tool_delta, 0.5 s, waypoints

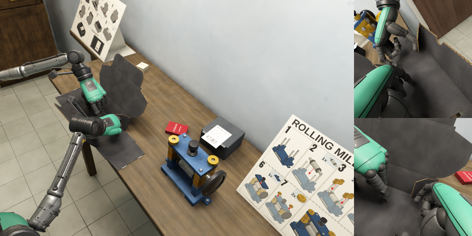R -215 719 664, -28 90 32, 74 -1 68, 41, tips 15 8 117, 15 85 118, 6 44 74, -10 40 66, -22 39 60. L -278 723 762, 1 100 0, -65 0 76, 48, tips 15 -4 124, 15 -91 126, 6 -44 74, -10 -41 66, -21 -39 59. Base. Camera 1559, 5 69 72, 100 -7 0

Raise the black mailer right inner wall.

R446501473492500501501t499500500i500500500m500500500l500500500 L500504521499502499516t502512499i499493499m500500500r500500500l500500500 B500500500
